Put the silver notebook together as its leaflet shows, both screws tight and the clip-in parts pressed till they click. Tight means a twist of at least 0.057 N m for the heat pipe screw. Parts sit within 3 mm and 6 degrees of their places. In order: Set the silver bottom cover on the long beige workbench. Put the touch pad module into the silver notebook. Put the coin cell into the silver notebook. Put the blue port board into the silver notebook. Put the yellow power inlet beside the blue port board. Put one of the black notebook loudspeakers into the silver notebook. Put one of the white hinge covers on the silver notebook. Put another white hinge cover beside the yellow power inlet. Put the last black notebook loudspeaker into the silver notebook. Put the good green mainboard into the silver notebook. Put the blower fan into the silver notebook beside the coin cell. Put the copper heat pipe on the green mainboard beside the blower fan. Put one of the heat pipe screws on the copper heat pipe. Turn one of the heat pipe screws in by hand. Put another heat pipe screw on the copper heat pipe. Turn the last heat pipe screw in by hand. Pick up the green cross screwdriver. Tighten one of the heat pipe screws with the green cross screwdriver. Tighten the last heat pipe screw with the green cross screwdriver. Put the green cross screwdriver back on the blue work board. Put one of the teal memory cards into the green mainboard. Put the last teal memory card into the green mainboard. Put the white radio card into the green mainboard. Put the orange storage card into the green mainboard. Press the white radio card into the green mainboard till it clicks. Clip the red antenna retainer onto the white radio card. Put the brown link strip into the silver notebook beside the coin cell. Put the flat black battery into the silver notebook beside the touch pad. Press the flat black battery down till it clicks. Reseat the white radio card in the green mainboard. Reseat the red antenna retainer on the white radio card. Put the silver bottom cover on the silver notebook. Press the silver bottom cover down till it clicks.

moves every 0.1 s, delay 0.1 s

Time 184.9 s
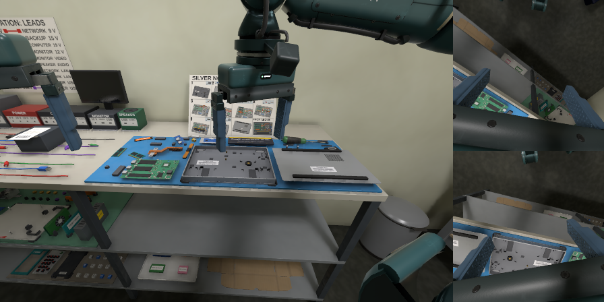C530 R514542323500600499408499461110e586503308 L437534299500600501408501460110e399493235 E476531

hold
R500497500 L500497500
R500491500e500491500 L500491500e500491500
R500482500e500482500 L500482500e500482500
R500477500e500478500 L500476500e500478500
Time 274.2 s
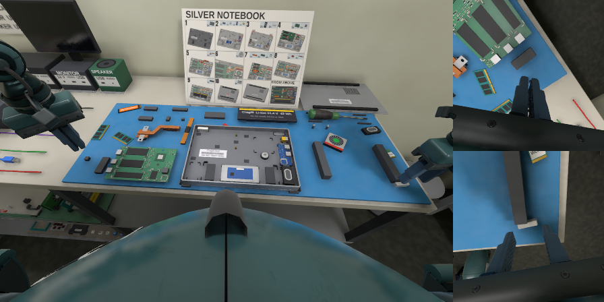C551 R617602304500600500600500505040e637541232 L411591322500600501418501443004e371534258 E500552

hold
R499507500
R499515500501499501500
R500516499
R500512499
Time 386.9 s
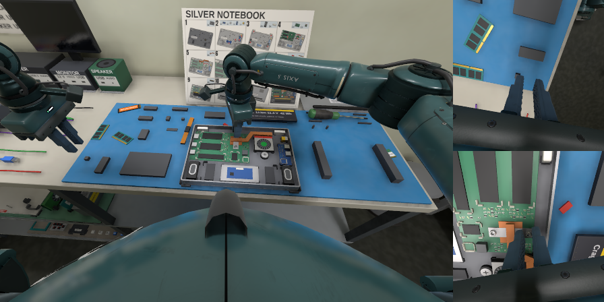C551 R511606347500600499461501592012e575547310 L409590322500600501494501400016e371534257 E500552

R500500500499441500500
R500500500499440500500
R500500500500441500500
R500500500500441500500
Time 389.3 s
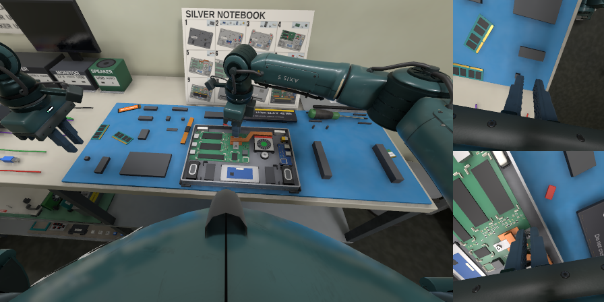C551 R511606347499600499543501590007e575549309 L409590322500600501494501400016e371534257 E500552

R500499500500559500500
R500499500500559500500e500500500
R500499499500559500500
R500499499500559500500
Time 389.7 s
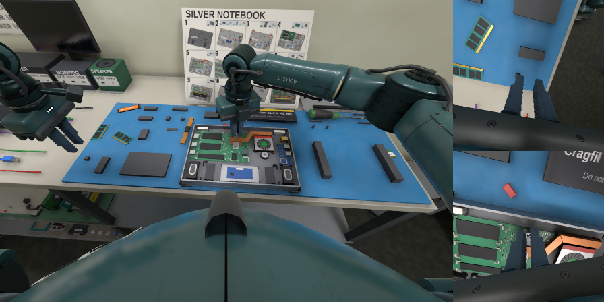C551 R511606347500600499597500523007e575549309 L409590322500600501494501400016e371534257 E500552

R500499499500560500500
R500499499500560500500
R500499499500558500500
R500499499500559500500
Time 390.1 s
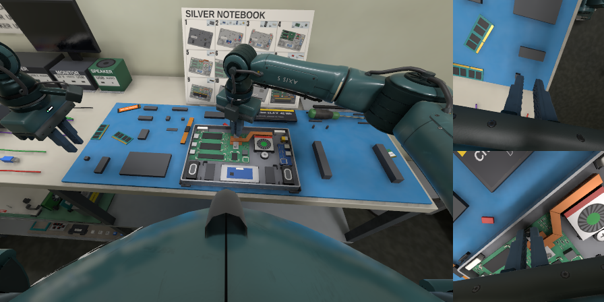C551 R511606347500600499571499430007e575551309 L409590322500600501494501400016e371534257 E500552

R500499500500559500500
R499499500499555500500
R499499500499535500500
R499499500500512500500
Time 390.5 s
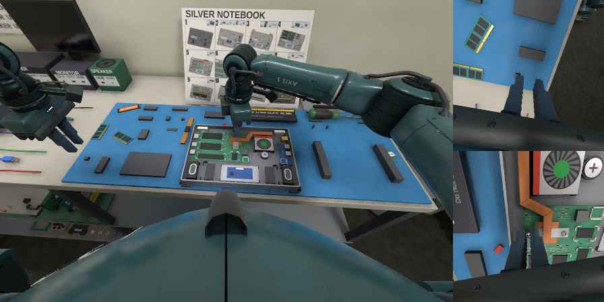C551 R511606347500600498497498400007e575552309 L409590322500600501494501400016e371534257 E500552

hold
hold
R500499500500475500510
R500499500500451500505
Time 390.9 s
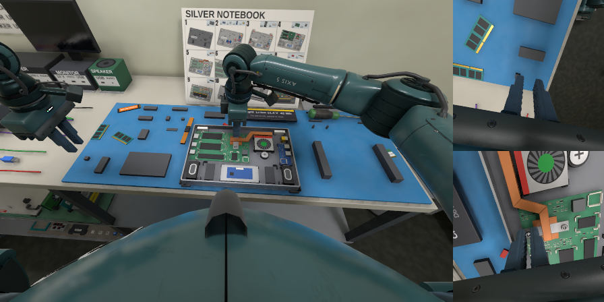C551 R511606347500600498493498400007e575552309 L409590322500600501494501400016e371534257 E500552

R500499500500442501500
R500499500500442501500
R500499500500442500500
R500499500500442500500
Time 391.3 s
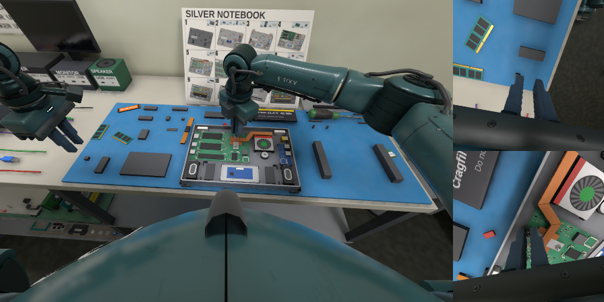C551 R511606347500600498567499425007e575551309 L409590322500600501494501400016e371534257 E500552

R500500500500442500500
R500501500500442500500
R500501499500442500500
R500500500500442500500
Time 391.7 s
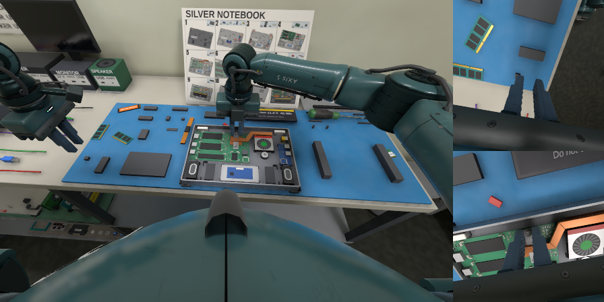C551 R511605347500600499600500504012e575549309 L409590322500600501494501400016e371534257 E500552

R501500500499442500500
R500500500499443500500
R500500500500442501500
R500500500500442501500
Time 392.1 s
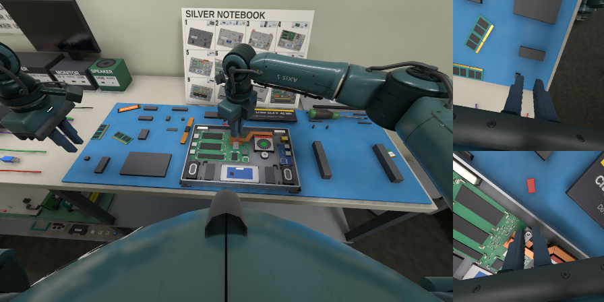C551 R511606347501600498560501580012e575548310 L409590322500600501494501400016e371534257 E500552

R500500500500442500500
R500500500500446500487
R500500500500466500500
hold
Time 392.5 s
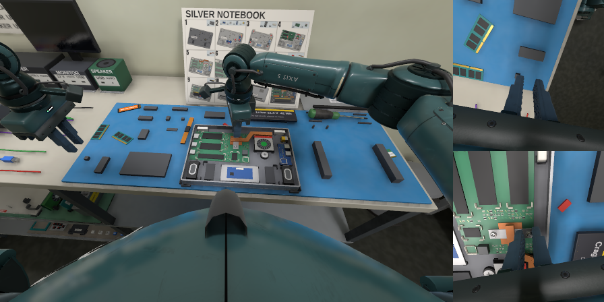C551 R511606347500600499479501598012e575547310 L409590322500600501494501400016e371534257 E500552

hold
R500500500500504500500
R500500500500524500500
R500500500500546500500
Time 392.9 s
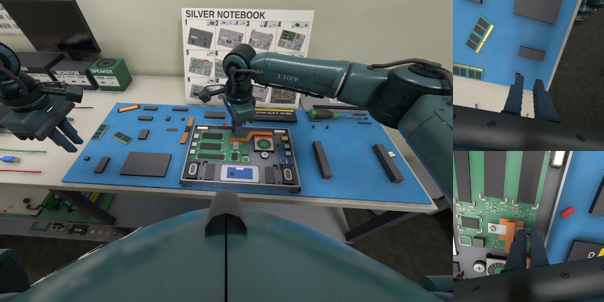C551 R511606347500600499476501597008e575547310 L409590322500600501494501400016e371534257 E500552

R500500500500556500500
R500500500500558500500
R500500500500557500500
R500500500500558500500
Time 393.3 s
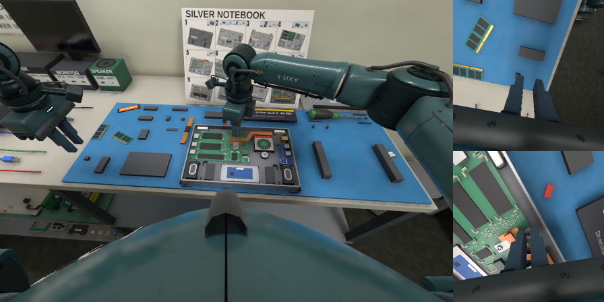C551 R511606347500600499556501583008e575549310 L409590322500600501494501400016e371534257 E500552

R500500500500558500500
R500500500500558500500
R500500500500558499500
R500500500500557499500
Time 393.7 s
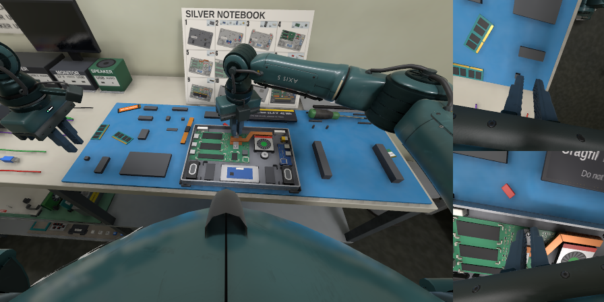C551 R511606347500600499598501521008e575550309 L409590322500600501494501400016e371534257 E500552

R500500500500558500500e500500500
R500500500500558500500
R500500500500558500500
R500500500500558500500
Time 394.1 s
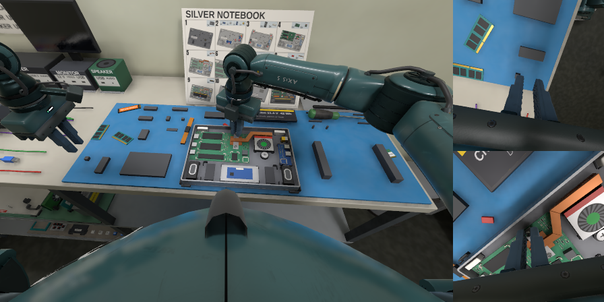C551 R511606347500600498572499430008e575551309 L409590322500600501494501400016e371534257 E500552

R500499500500558499500
R500499500500554499500
R500499500500534500500
R500499500500512500500
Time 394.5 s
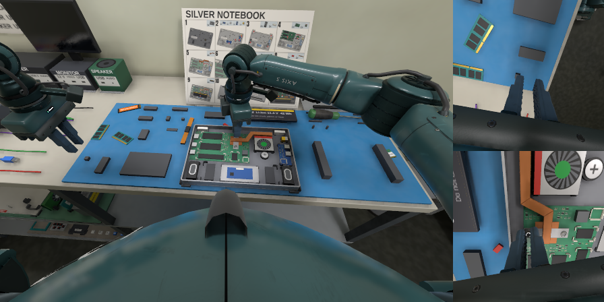C551 R511606347500600498499498400008e575552309 L409590322500600501494501400016e371534257 E500552

hold
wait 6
R500498500500500500510
R500498500500500500506
hold
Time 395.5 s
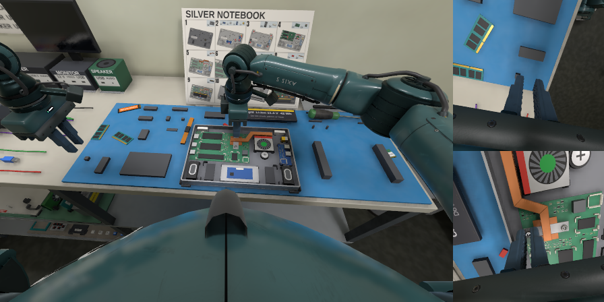C551 R511606347500600498495498400008e575552309 L409590322500600501494501400016e371534257 E500552

hold
hold
R500501499
R500497499
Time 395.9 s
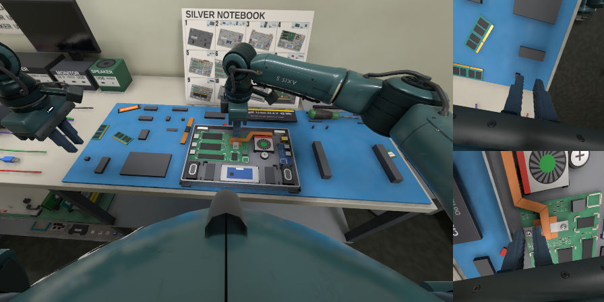C551 R511605347500600498495498400014e575552309 L409590322500600501494501400016e371534257 E500552

R500489500
R506482502
R516480504
R530484509500500501500
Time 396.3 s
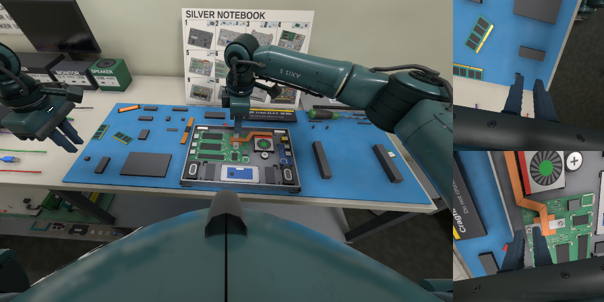C551 R514599348500600498495498400014e577549309 L409590322500600501494501400016e371534257 E500552

R544492512
R553498514500500501526
R556499516501500501500
R557500516501500501500
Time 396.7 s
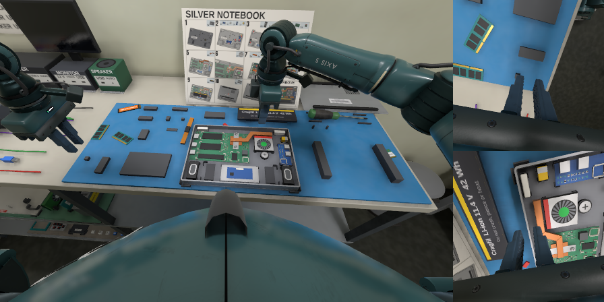C551 R532596353498600499495499400021e588548306 L409590322500600501494501400016e371534257 E500552

R559501516500500501500
R559501516500500501500
R558500516500500501500
R557499516
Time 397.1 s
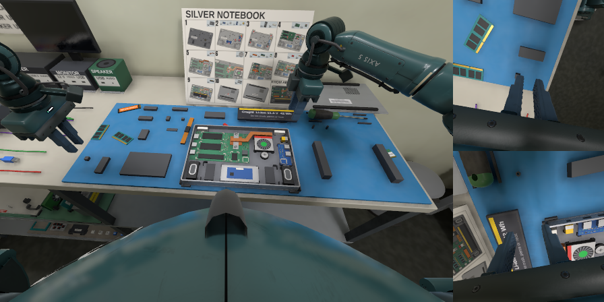C551 R561596361496600499495499400040e603547298 L409590322500600501494501400016e371534257 E500552

R558500517500500501500
R556500516
R550500514501500501500
R540502511
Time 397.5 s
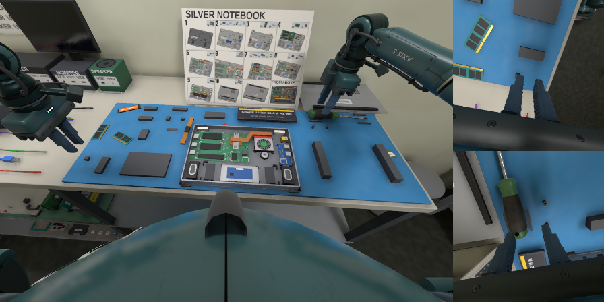C551 R583596367494600499495499400040e607546295 L409590322500600501494501400016e371534257 E500552

R528506508
R516507505
R506504502
hold
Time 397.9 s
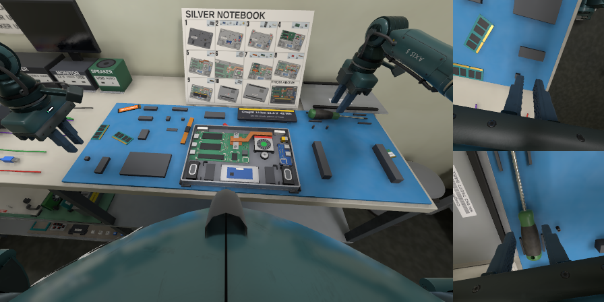C551 R594599370493600500495500400040e607546295 L409590322500600501494501400016e371534257 E500552

hold
R500500500
hold
R500501500
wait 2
